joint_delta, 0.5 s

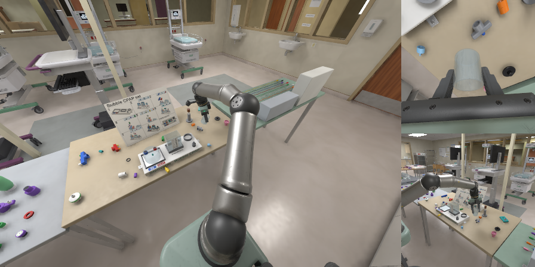R joints 52 54 52 72 -55 75 -63, 606 -309 147, -4 -22 -97, 91 -40 6, 47. Torso joints 489. Base. Camera 2 107 704, 61 -38 -69, -52 -85 0

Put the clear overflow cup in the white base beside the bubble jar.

R452491461488615593789495 T501 B500500500
